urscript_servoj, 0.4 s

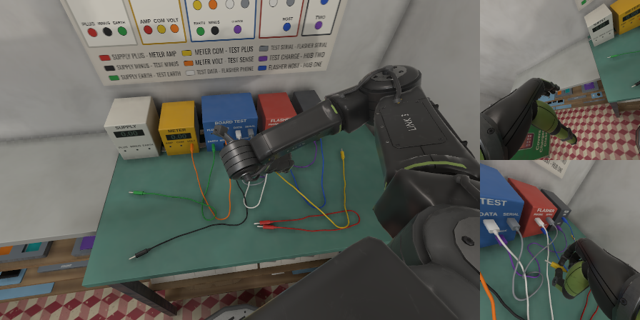R joints 85 48 -111 124 -128 115 -18, 393 -309 75, 14 -17 -97, 13 -97 19, 0, tips 19 35 106, 19 55 108, 6 45 62, -10 43 56, -22 42 51. L joints 110 96 -86 142 81 -81 46, 333 327 258, 0 0 -100, -100 0 0, 96, tips 15 12 123, 21 -106 124, 4 -106 125, -13 -107 122, -28 -104 102. Torso joints 461. Base. Head -29 49. Camera 89 -37 576, 57 -32 -76, -49 -87 0
servoj([1.4830, 0.8418, -1.9368, 2.1572, -2.2418, 2.0131, -0.3218]) # right
rq_move(255) # right
set_thumb([0.019, 0.035, 0.106]) # right
set_index([0.019, 0.055, 0.108]) # right
set_middle([0.006, 0.045, 0.062]) # right
set_ring([-0.010, 0.043, 0.056]) # right
set_little([-0.022, 0.042, 0.051]) # right
servoj([1.9198, 1.6783, -1.4982, 2.4718, 1.4184, -1.4081, 0.8082]) # left
rq_move(0) # left
set_thumb([0.015, 0.012, 0.123]) # left
set_index([0.021, -0.106, 0.124]) # left
set_middle([0.004, -0.106, 0.125]) # left
set_ring([-0.013, -0.107, 0.122]) # left
set_little([-0.028, -0.104, 0.102]) # left
set_torso([0.461])
set_base([0.000, 0.000, 0.0000])
set_head([-0.5097, 0.8639])

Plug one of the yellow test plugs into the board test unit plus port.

servoj([1.5338, 0.7147, -1.9884, 2.0417, -2.1379, 2.0133, -0.2098]) # right
set_thumb([0.019, 0.044, 0.102]) # right
set_index([0.021, 0.046, 0.103]) # right
set_middle([0.006, 0.045, 0.063]) # right
set_ring([-0.010, 0.044, 0.055]) # right
set_little([-0.021, 0.043, 0.051]) # right
servoj([1.9228, 1.6778, -1.4951, 2.4710, 1.4227, -1.4114, 0.8073]) # left
set_base([0.000, 0.000, 0.0003])
